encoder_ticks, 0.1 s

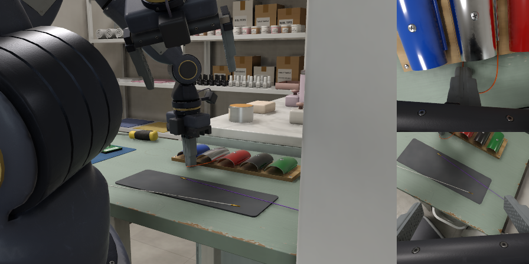R joints 53 -47 66 134 59 46 101, 325 -28 249, 50 38 -77, 77 -60 21, 110. L joints 10 42 6 96 -36 42 27, 514 252 14, 6 0 -100, 11 -99 1, 0. Torso joints 534. Base. Camera 9 -496 279, 56 80 -21, 82 -58 -1
2647,1510,2804,3576,2717,2574,3196,110,2160,2526,2111,3137,1637,2525,2355,0,534,0,0,2048

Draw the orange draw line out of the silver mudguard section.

2643,1509,2800,3578,2716,2574,3195,110,2129,2527,2086,3149,1671,2551,2453,0,534,0,0,2048
